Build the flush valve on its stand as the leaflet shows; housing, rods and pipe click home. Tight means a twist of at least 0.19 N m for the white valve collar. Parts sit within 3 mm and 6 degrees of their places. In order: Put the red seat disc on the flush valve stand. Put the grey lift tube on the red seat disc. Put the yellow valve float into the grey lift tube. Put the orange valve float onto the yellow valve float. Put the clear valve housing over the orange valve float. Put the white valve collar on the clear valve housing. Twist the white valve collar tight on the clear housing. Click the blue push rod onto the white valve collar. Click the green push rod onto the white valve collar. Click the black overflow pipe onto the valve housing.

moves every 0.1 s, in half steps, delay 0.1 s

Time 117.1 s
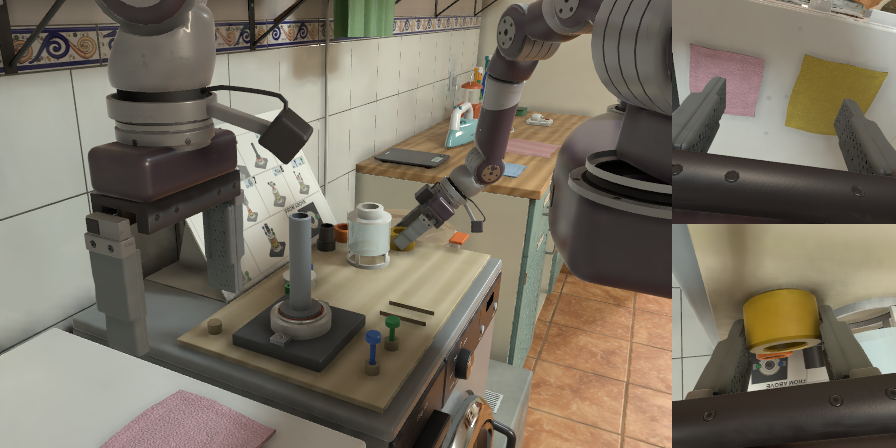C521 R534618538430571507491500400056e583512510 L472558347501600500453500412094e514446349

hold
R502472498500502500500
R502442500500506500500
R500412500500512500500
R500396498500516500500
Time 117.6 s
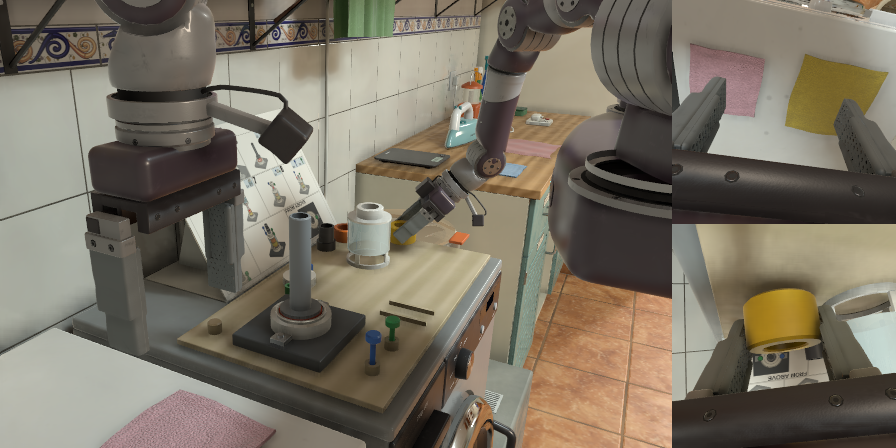C521 R534610538430571509487501401056e582502509 L472558347501600500453500412094e514446349

R498388494498518500500
R492392486498518502500
R480402466500514502500
R470414444500510500500
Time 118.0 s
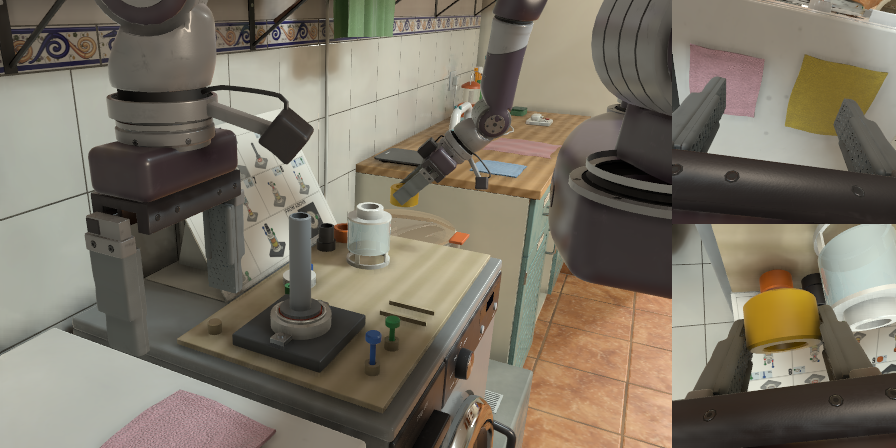C521 R534588537432571519474500404056e580480503 L472558347501600500453500412094e514446349

R460434424
R454450412
R452464404
R450472402500494502500
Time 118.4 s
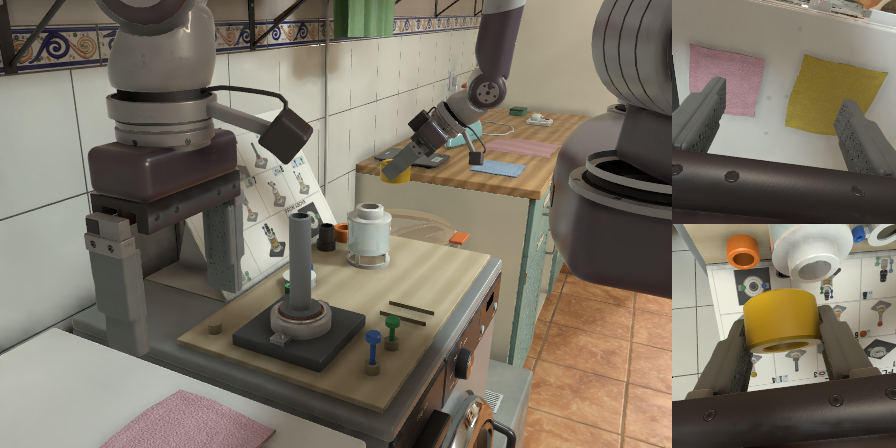C521 R525576521433571521470501405056e572467490 L472559346501600500453500412094e514446349

R449478400500492502500
R450478402500490502500
R452478402500490500500
R451478400498490500500
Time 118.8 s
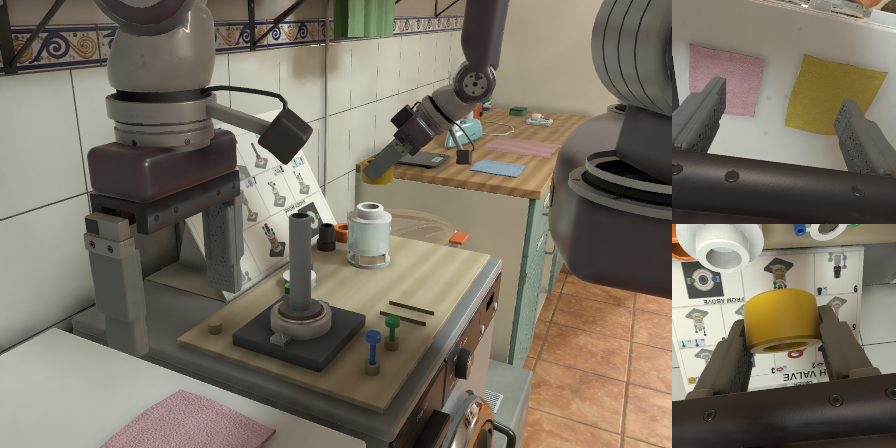C521 R514571501432571518475501403056e564462477 L472559346501600500453500412094e514446349

R449478400498490500500e458480436 Le502500500
R450478402500490502500
R452478404500490502500
R452480404500490502500
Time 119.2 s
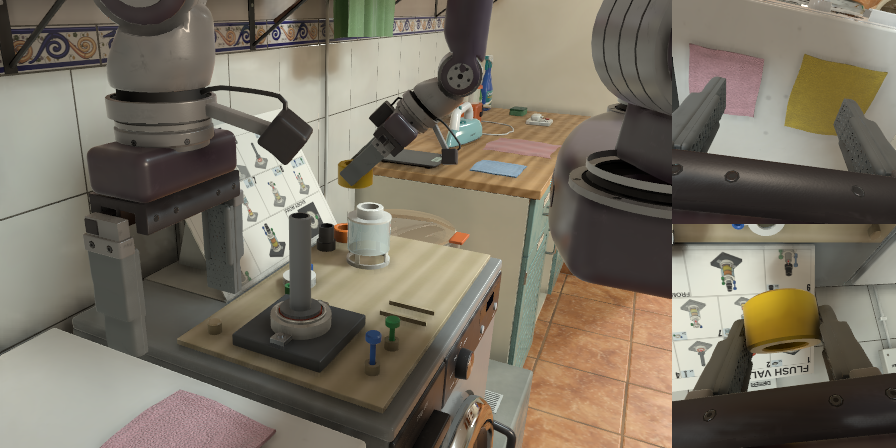C521 R503567480431571514481501402056e556458463 L472559346501600500453500412094e514446349

R450482402500490500500
R450486402500492500500
R452490406498492500500
R458494414498492500500
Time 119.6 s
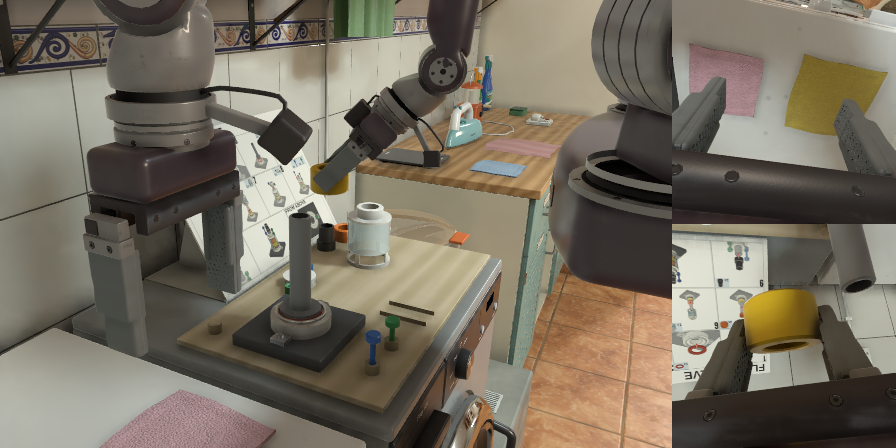C521 R493564460430571510486501401056e551456448 L472559346501600500453500412094e514446349

R468498434
R478500456500496502500
R490498480
R500498494
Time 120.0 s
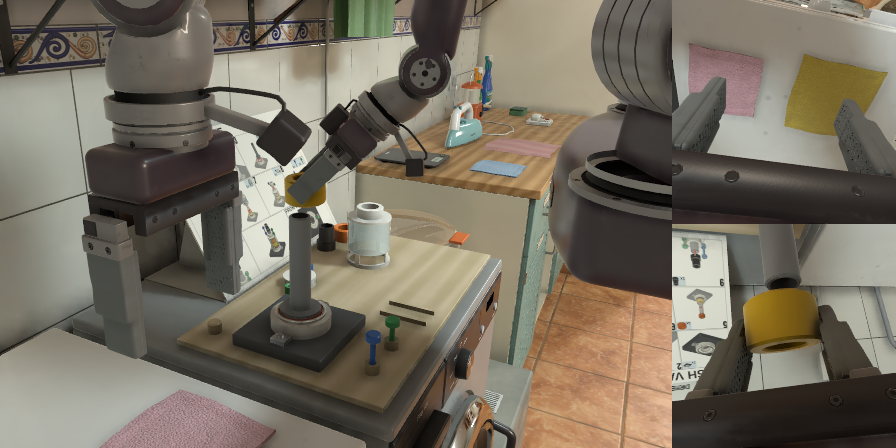C521 R486564447430571507490501400056e549457441 L472559346501600500453501412094e514446349

hold
hold
hold
hold
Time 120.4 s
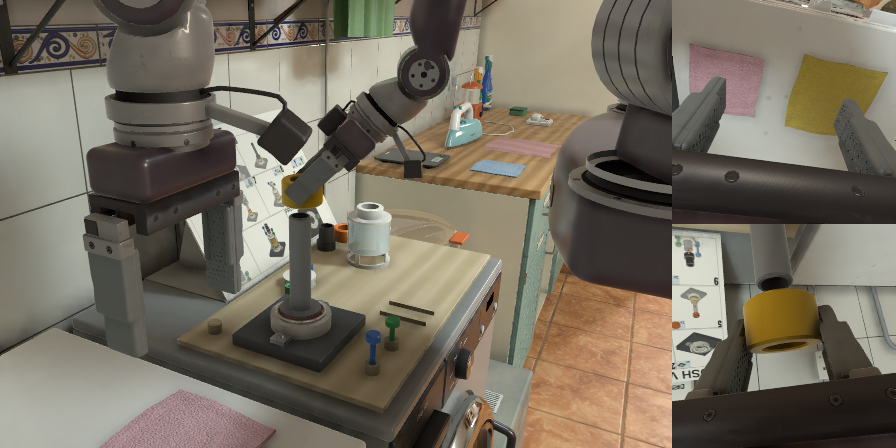C521 R486564447429571507490500400056e549457440 L472559346501600500453501412094e514446349

hold
R504498504
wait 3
R502498500
R500500500
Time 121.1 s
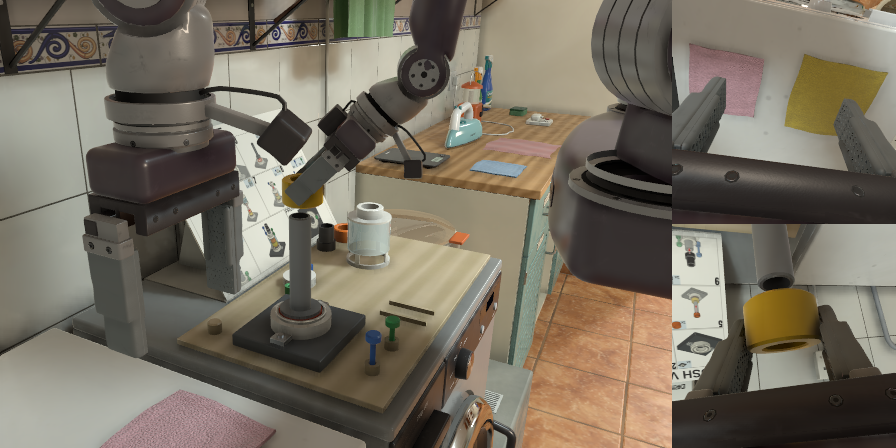C521 R486564447429571507490500400056e549457441 L472559346501600500453501412094e514446349

R494502504
R494508504
R498518502
R502526502
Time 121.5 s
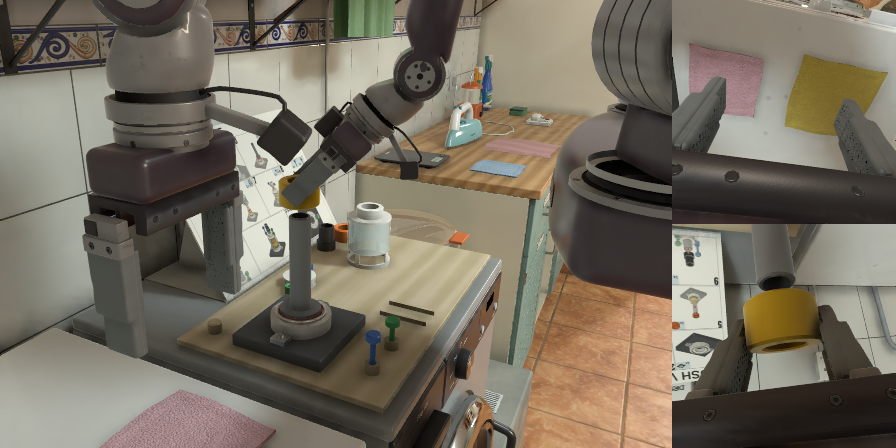C521 R484565447430571507490500400056e547460441 L472559346501600500453501412094e514446349

R502528502
R502532500
R504542500
R504558500
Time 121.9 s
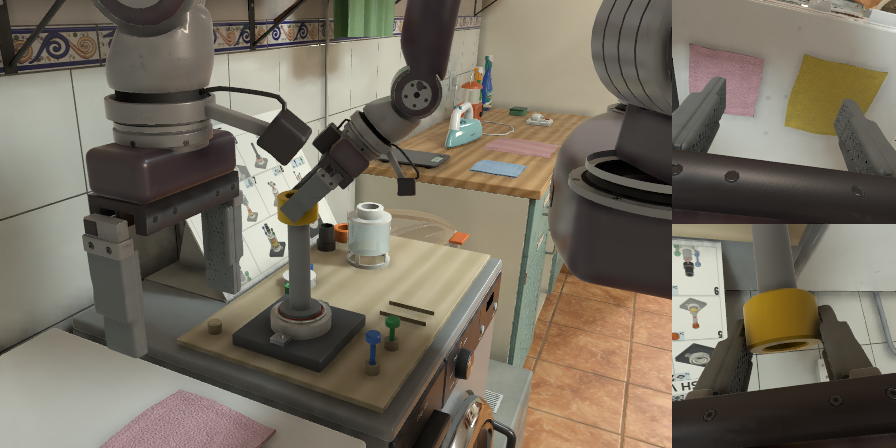C521 R484573447430571507490500400056e543466441 L472559346501600500453501412094e514446349

R504578500
R504592500
R504596502
R504586502
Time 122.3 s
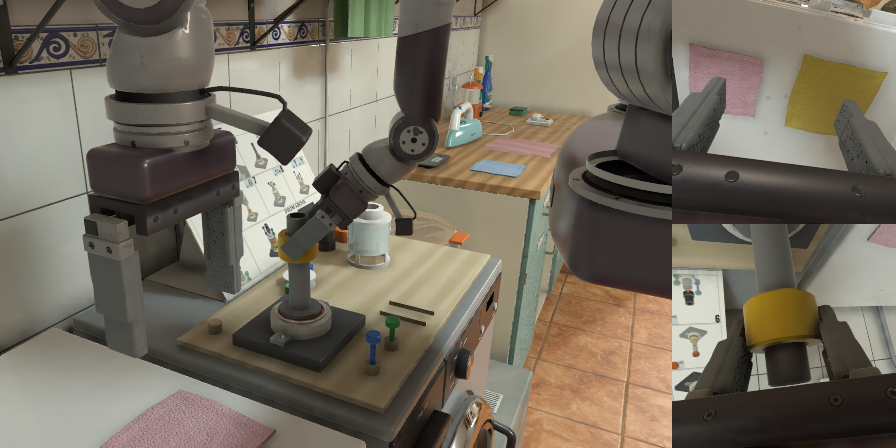C521 R484590447430571507490500400056e536483442 L472559346501600500453501412094e514446349

R504568500
R506550500
R504534500
R504518500
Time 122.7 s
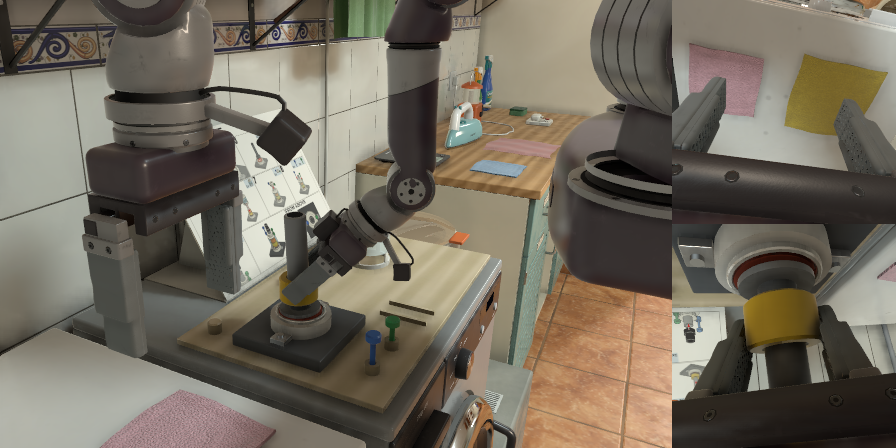C521 R485604447429570507490500400056e533495442 L472559346501600500453501412094e514446349

R502506500
hold
hold
R502498502500500500519
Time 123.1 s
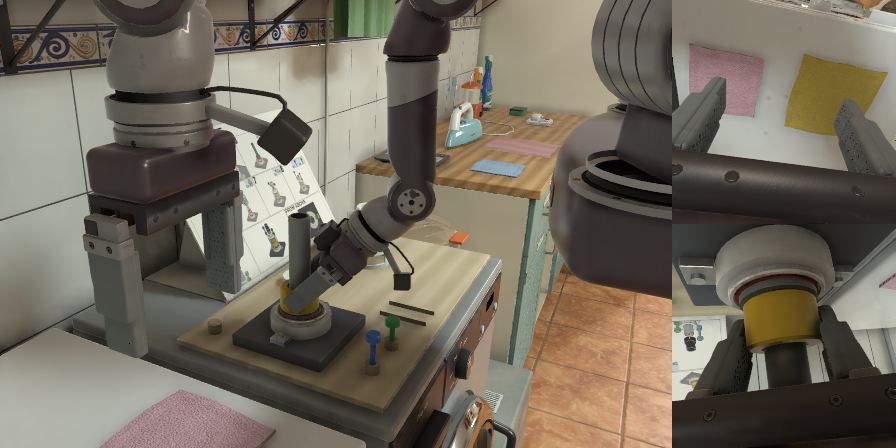C521 R485605447429570507490500400056e533496442 L472559346501600500453501412094e514446349

hold
hold
hold
hold
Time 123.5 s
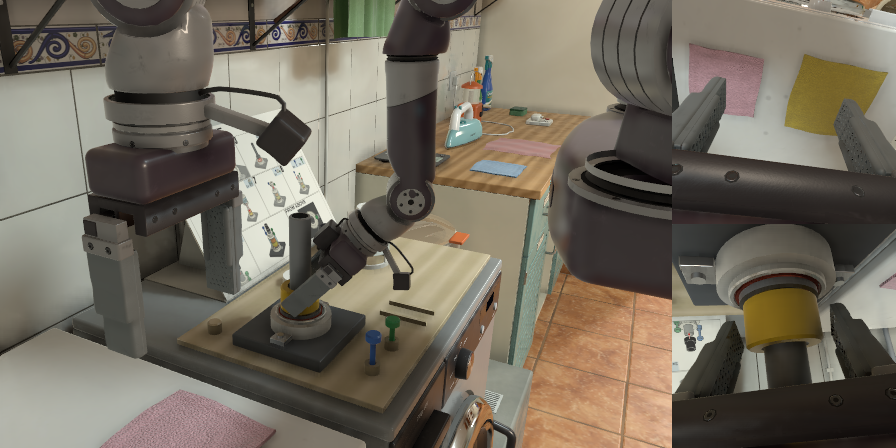C521 R485605447429571507490500400075e533496443 L472559346501600500453501412094e514446349

hold
R528496498
R554492496
R570488494
R570482494e504486504 Le500500500
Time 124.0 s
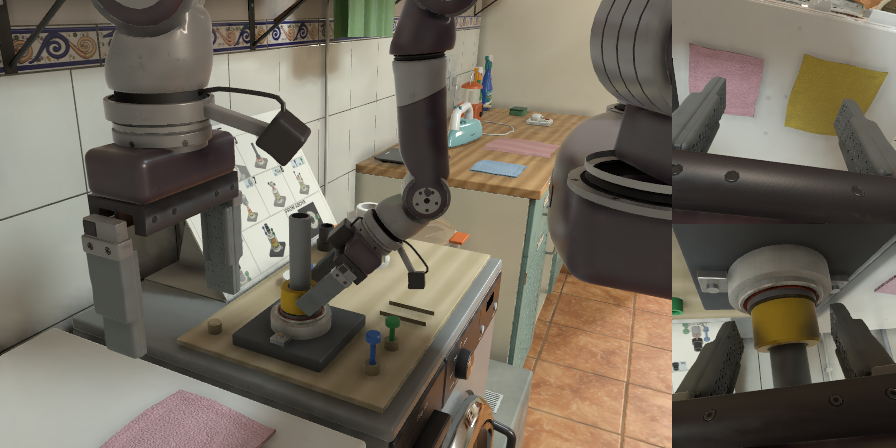C521 R493604447430571507490501400075e534494442 L472559346501600500453501412094e514446349

R560462502498496500500
R544444518
R528446554
R514460590500504502500
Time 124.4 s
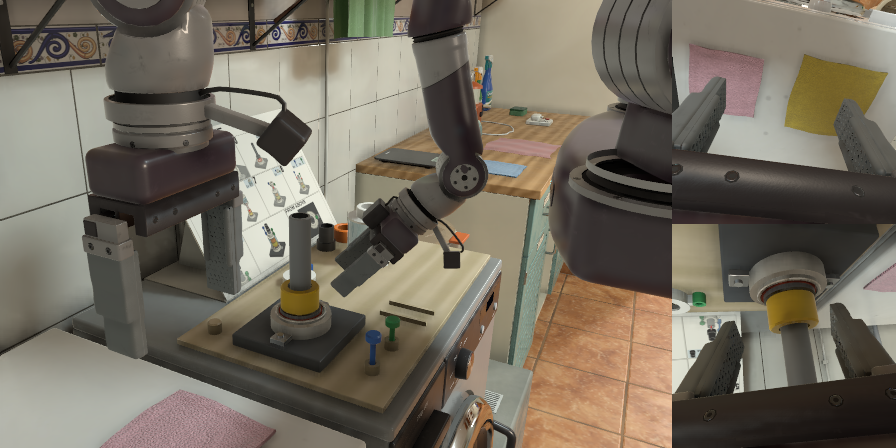C521 R503595451430571506492500400075e538485449 L472559346501600500453501412094e514446349

R511472612500508502500
R511480616500510500500
R511480616500510500500
R511482616500510500500
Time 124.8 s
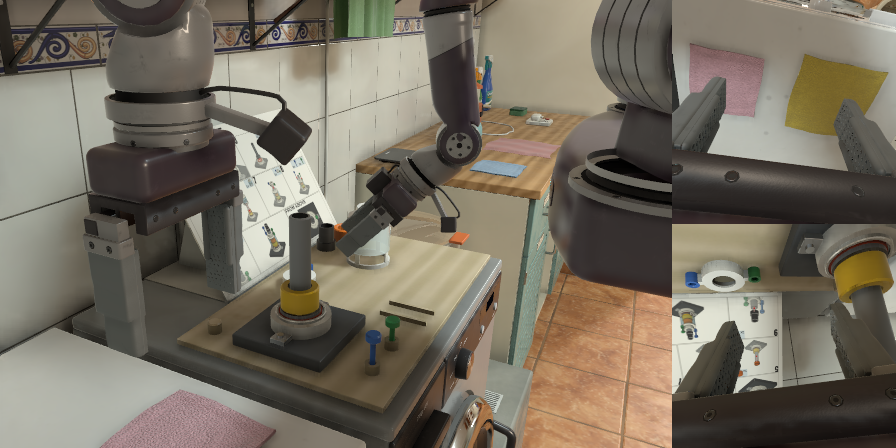C521 R504590475430571510486500401075e546480469 L472559346501600500453501412094e514446349

R513482614502508500500
R511482614502508500500
R511482616500506500500
R511484616500506500500
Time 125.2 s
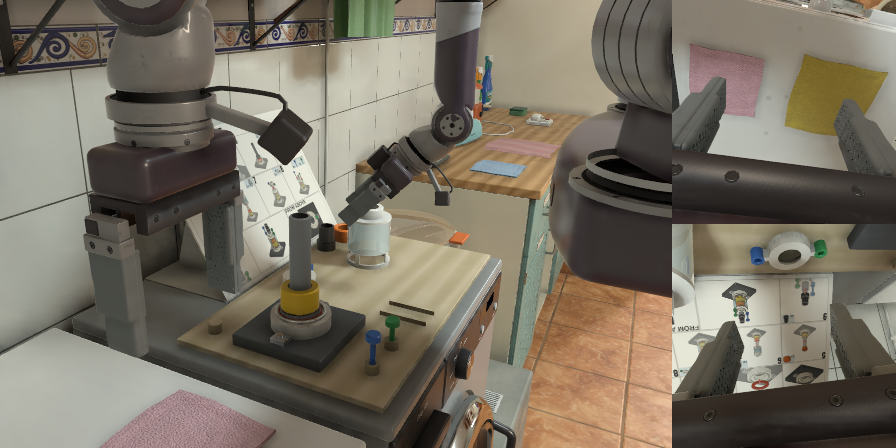C521 R506587499430570513481500402075e556478484 L472559346501600500453501412094e514446349

R511484614
R511482614
R513482612
R513484612
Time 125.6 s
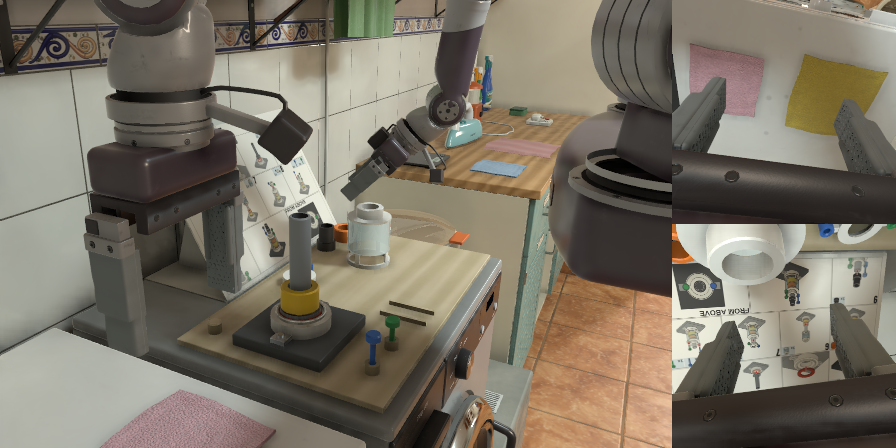C521 R508584523430570514480500402075e564479494 L472559346501600500453501412094e514446349

R509494612500496500500
R509510606500492500500
R508546584502488500500
R506578558502482500500
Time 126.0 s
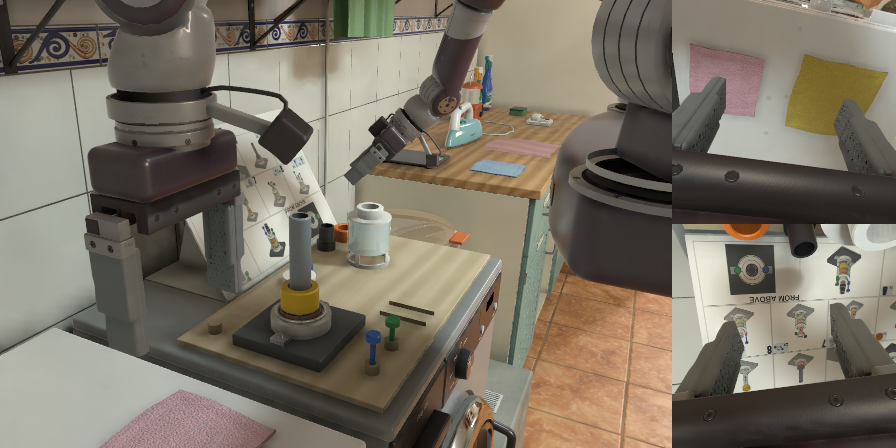C521 R510587545430571510486500401075e569489504 L472558347501600500453501412094e514446349

R504598528500480500500
R502598506500482500500
R502580494502486502500
R500554492502490502500
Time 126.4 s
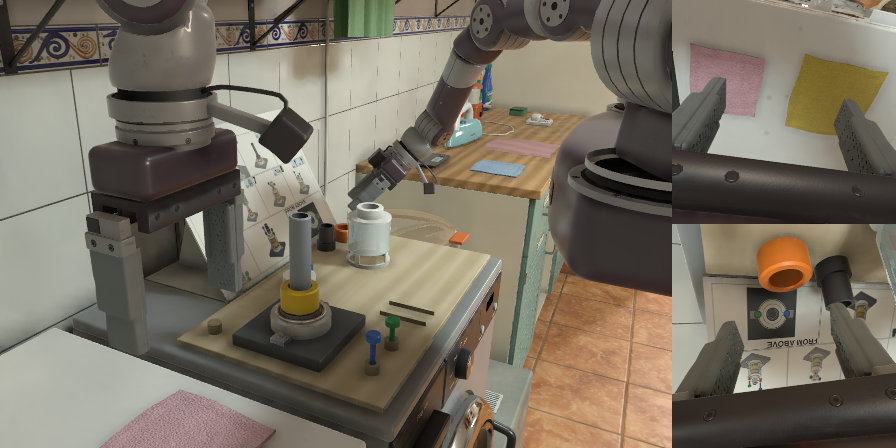C521 R510606549429571500499499400075e571513508 L472558347501600500453500412094e514446349

R500526492
hold
hold
hold
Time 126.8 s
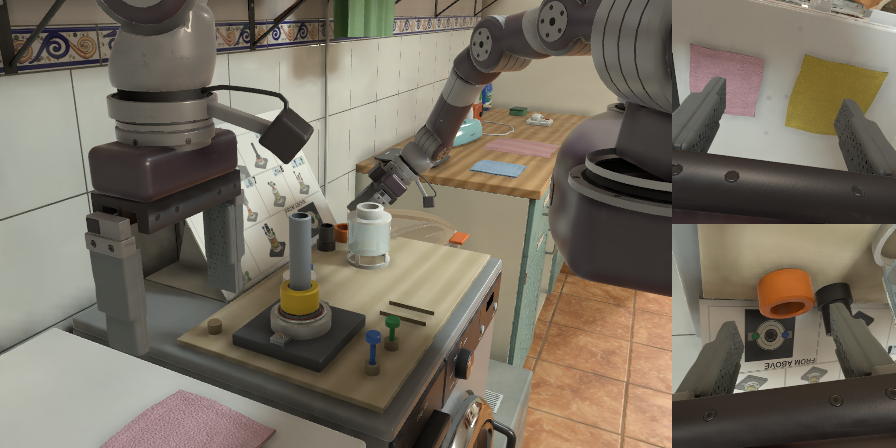C521 R510610548429570499501500400075e571517507 L472558347501600500453500412094e514446349

hold
hold
R500498496
R498498496
hold
